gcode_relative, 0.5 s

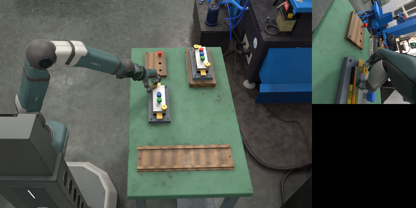R 324 -496 57, -22 -35 -91, 85 -53 0, 11, tips 17 28 106, 18 64 107, 6 44 73. Base. Camera -611 -500 1171, 60 0 -80, 1 -100 1

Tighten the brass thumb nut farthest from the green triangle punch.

G91 G1 X-0.2 Y2.7 Z-1.8 A14.2 B-9.0 C-21.1 S0.0
M100 (thumb) 0.9 4.2 -1.8
M100 (index) 0.9 -3.6 -2.2
M100 (middle) 0.0 0.1 -4.6
